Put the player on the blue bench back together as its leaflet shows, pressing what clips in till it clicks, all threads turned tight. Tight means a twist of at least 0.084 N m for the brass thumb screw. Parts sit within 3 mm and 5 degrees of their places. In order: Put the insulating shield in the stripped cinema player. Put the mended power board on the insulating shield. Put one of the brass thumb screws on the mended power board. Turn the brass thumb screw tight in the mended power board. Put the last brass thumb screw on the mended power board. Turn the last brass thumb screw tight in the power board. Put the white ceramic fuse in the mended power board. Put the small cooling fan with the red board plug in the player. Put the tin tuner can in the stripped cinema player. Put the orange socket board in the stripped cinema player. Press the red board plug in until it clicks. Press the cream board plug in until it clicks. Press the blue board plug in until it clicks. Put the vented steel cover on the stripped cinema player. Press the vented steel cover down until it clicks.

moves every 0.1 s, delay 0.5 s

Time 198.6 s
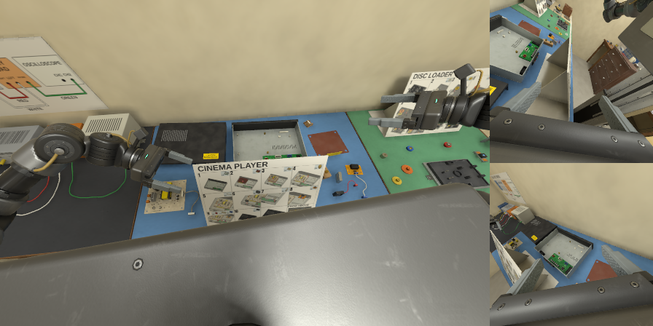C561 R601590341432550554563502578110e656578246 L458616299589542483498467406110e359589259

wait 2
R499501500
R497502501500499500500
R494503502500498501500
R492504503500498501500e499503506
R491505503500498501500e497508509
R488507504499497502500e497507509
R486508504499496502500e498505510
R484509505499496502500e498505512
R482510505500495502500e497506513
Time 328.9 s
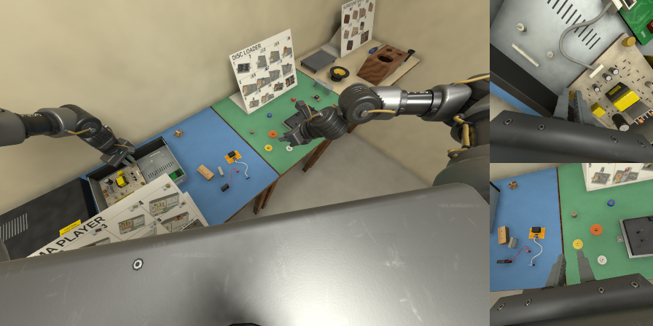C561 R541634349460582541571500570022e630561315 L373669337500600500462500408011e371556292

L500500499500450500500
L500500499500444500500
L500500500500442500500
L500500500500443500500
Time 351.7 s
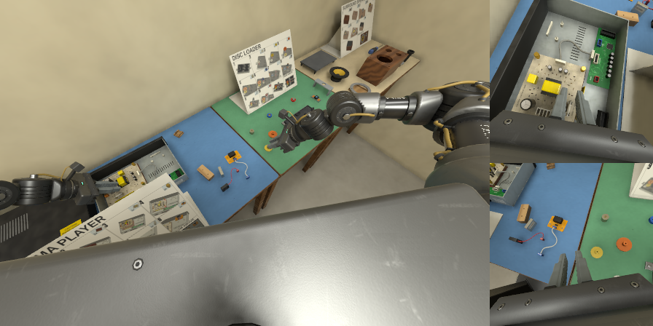C561 R527643345445581520533499594016e625567319 L375657308540584537567500426017e343557234

R471520488499468501500 L539494527494482503500e522496555
R477516490499474501500 L541495522494482502500e528495557
R487509495500485500500 L542495517494481502500
R496503498 L543496512493481502500
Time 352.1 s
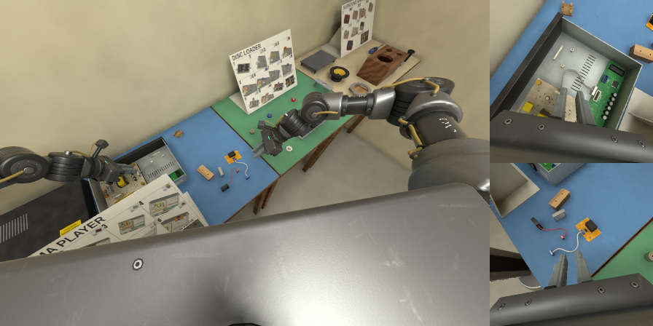C561 R511653338441580487478500598016e609572328 L389653325526588540584500445017e346557249

L545497507493482502500
L545498503493482501500
L545500498493481501500
L546501494493481500500e548499541
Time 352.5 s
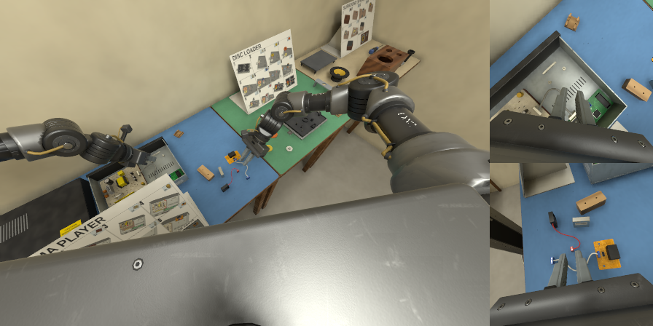C561 R500661334451578462439500579016e585574335 L406651335512592537595500469017e355556271

L547502489493481499500e550500536
L548502485494481499500
L550503480494481499500e554499529
L550505476493481499500e554496526
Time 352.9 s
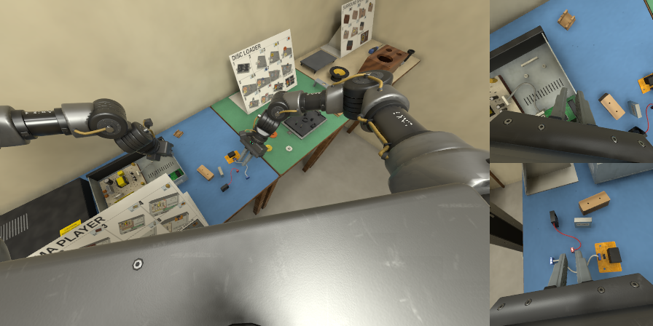C561 R499661334452579462438500578016e581574336 L424650338501595530600500496017e371556292

L549505472493482498500e551499520
L549505469494483497500e549498516
L547506466495484497500e549502512
L545507466495484497500e544509508
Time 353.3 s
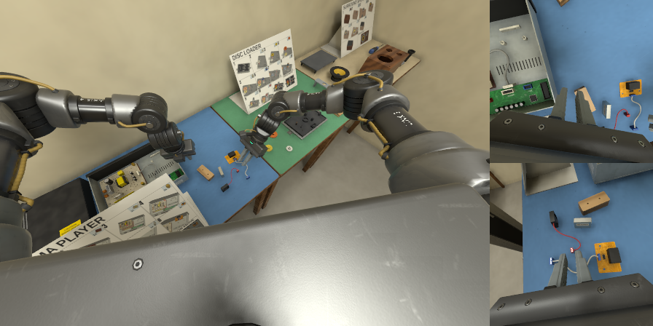C561 R499661334452579462438500578016e582573336 L444651333496598520597499523017e391556307

L540506469495486497500e539506505
L532506474496489498500e534501504
L518503485498494499500
L506501494
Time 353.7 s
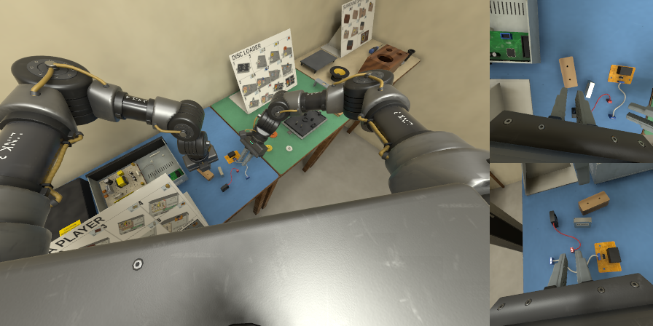C561 R499661334452579462438500578016e582573336 L465653321495599511588500547017e413555316

hold
hold
hold
L501500500500500500531
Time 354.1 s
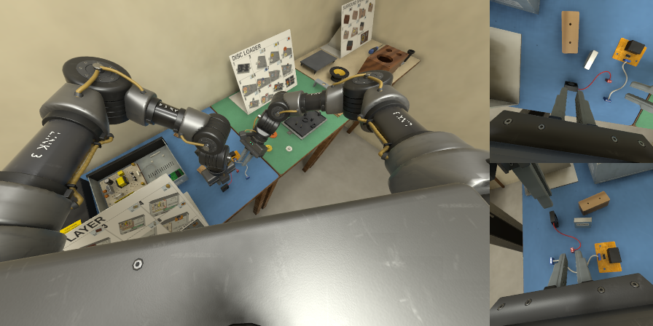C561 R499661334452579462438500578016e581573336 L480656309496600504579500562017e430557319

hold
hold
hold
hold
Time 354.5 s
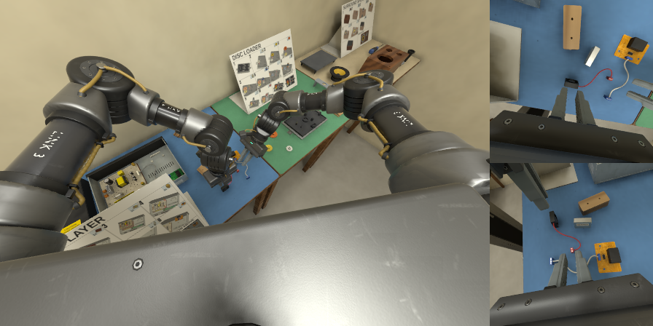C561 R499661334452579462438500578016e582573336 L481656309497600504578500562017e432557319

hold
R497504498 L499506500
R493513494 L499517500
R490519491 L498524501
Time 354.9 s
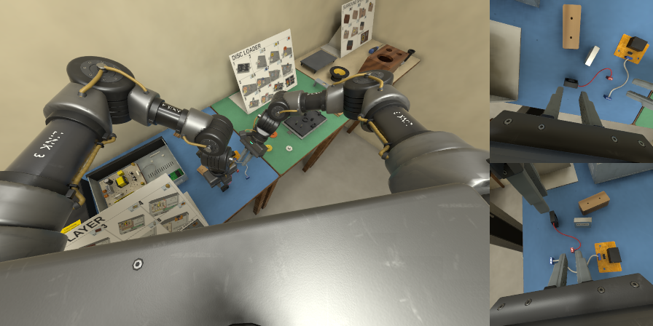C561 R499661334452579462438500578016e582573336 L481656309497600504578500562038e432557319

R489520492 L498523501
R491518494 L498519501501499499500
R496515496 L500515500
R499510498 L500510500
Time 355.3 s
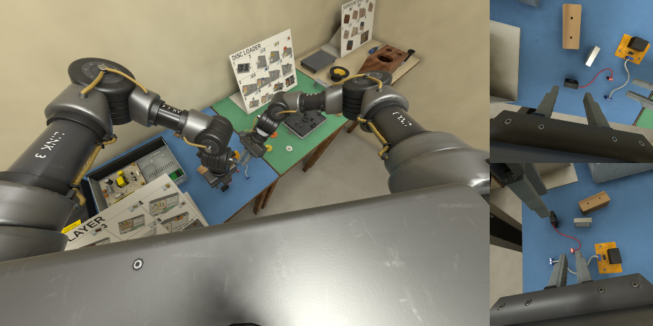C561 R498662333452579462438500578016e581574336 L480657309497600504578500562048e432558319

L500505499
R500501500
L500500500
hold
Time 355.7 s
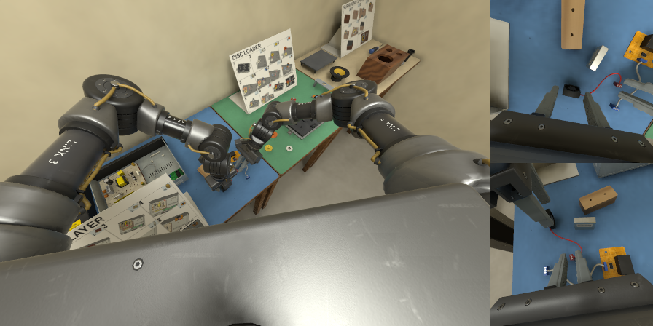C561 R494670330452579462438500578016e577580335 L480666309497600504578500563048e432565318

hold
hold
R501500500500500500484 L500500500500500500460
L500500500500500500460
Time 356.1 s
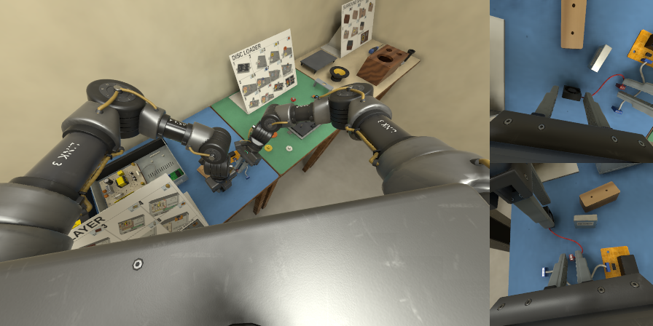C561 R494672330452579462438500578016e576581335 L480669309497600504578499563048e431568318

R500500500 L500500500500500500460
L500500500500500500466
hold
hold
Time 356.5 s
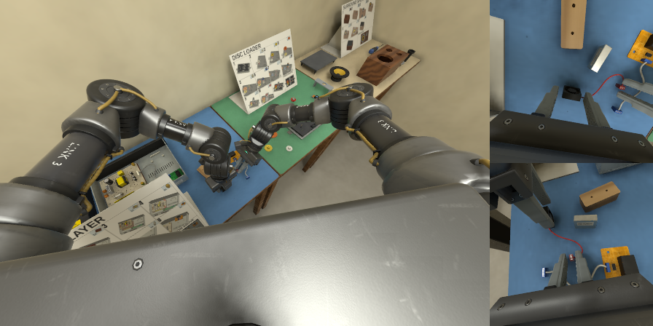C561 R494672330452579462438500578016e576581335 L480668309497600504578499563048e431568318

R500498500 L500498500
R500491500 L500490500
R500482500 L500482500
R500473500 L500473499
R500466500 L500467499e500471504
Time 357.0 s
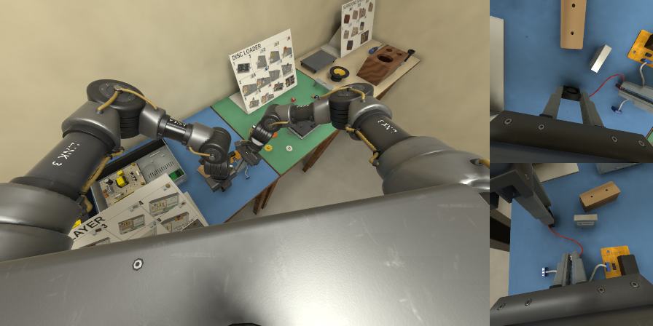C561 R494672330452579462438500578006e576581335 L480669309497600504578499563033e431568318

R500460500 L500461501
R501458502 L501459504499501501500
R504459509500501500500 L503459510
R506461514500502500500 L505461515500502500500e502464499
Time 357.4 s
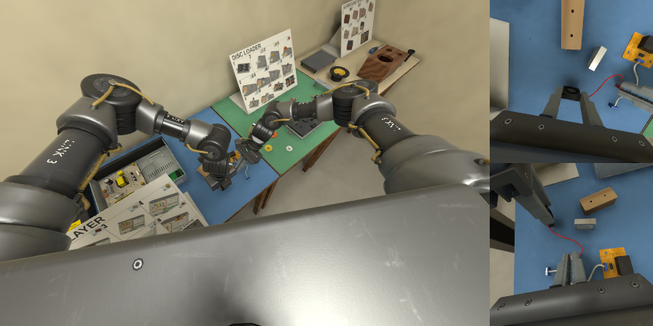C561 R494667330452579462438500579006e577579335 L480664309497600504578499563033e431565318

R508461517499503501500 L506461519500503500500e503456498
R508461518499503501500 L507461520500503500500e504456496
R508461518500503500500 L506461520500503500500e501463495
R507461517500503499500 L506461518500503500500e500469494
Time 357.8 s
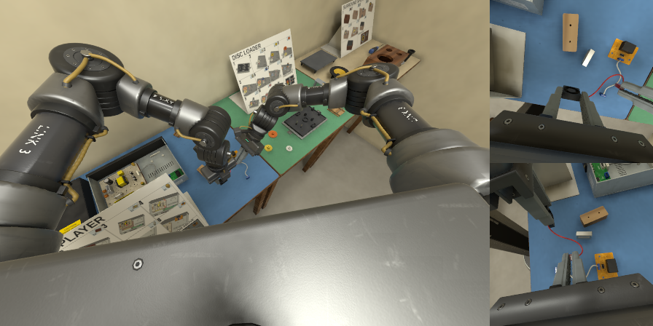C561 R495650331452579462438500579006e581570337 L480647310497600504578500562033e430552320

R506460515500503500500 L504460518500504500500e499470493
R505460514500503500500 L502460517500504500500e499470492
R505460512500504500500 L502460514500504500500e498470491
R503458509500504500500 L501458512500504500500e498468489
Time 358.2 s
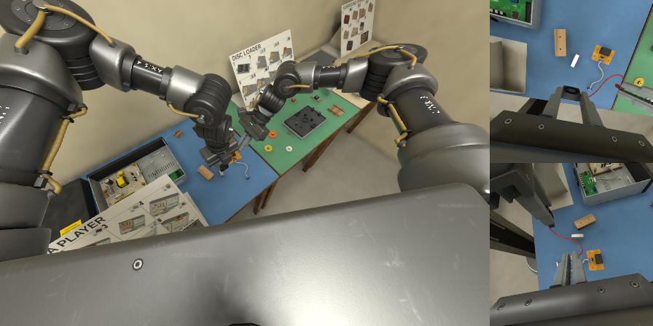C561 R498635338450579464442500581006e587559338 L483631318497600504580500559033e431535319

R501459504499505500500 L498459507500505500500e498462485
R498460500499505500500 L495461504500505500500e497462483
R497467495500505500500 L493467498500505500500
R496476493500504500500 L493475495499504500500
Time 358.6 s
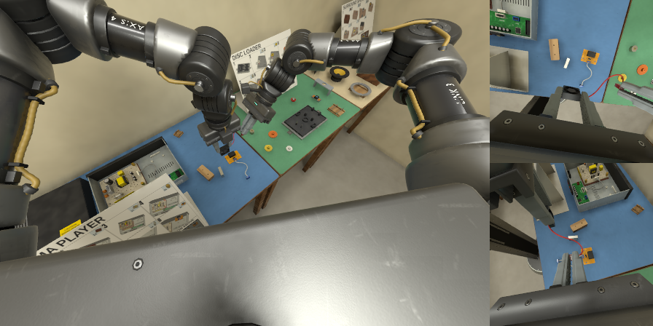C561 R501618344448579467446500584006e591549338 L485614325497600504584500555033e431522316

R497488495 L495487497
R498496499 L499497500500501500500
hold
hold
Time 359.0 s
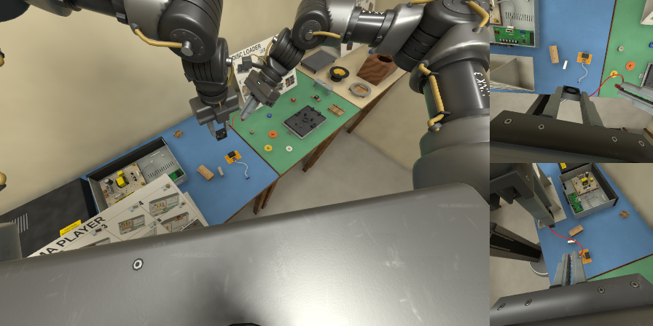C561 R501601346446579470452500588006e594540336 L483598328498600505587500549033e430507310

L500500499
B500500499
B500500494
B500500485
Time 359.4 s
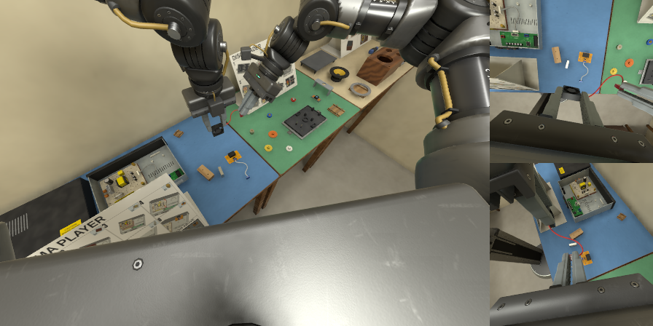C561 R500596344445579472454500589006e595537336 L482593327498600505589500546033e428502307

B500500475
R503500500 B500500467
L503499500 B500500459
B500500451
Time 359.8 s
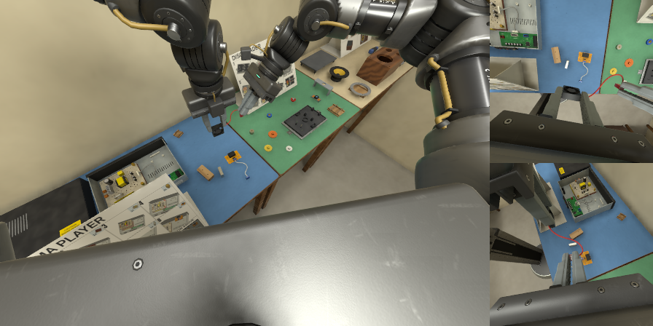C561 R500596344445579472454500589006e595537336 L482593327498600505589500546033e428502307

R500499500500501500500 B500500442
R501499500 B500500437
L501500500 B500500432
B500500428
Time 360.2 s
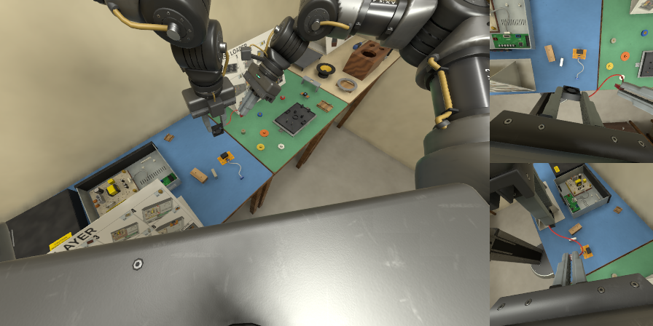C561 R500596344445579471454500589006e593537337 L482593327498600504589500546033e426502306

B500500422
B500500420
L501499499 B500500418
R501500499 B500500420
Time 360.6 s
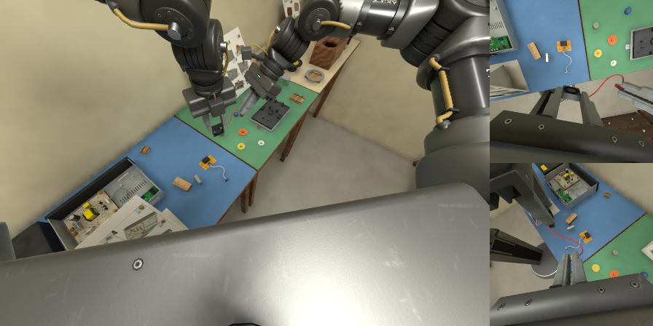C561 R500596344445579472455500589006e593537338 L482593327498600505589500546033e426502305

R500500499 B500500419
B500500422
B500500424
B500500428
